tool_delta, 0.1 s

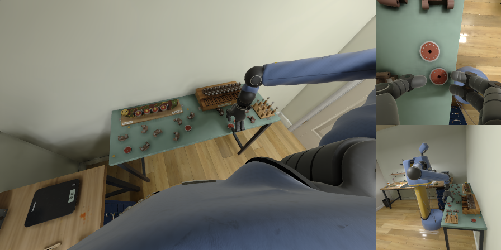R 291 707 458, 0 100 0, 28 0 -96, 47, tips 0 -36 159, 15 34 160, -15 34 160. Base. Head -16 57. Camera 1533, 0 84 54, 100 0 0

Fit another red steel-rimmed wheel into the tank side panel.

R499501509500500500501t500500500i500500500m500500500
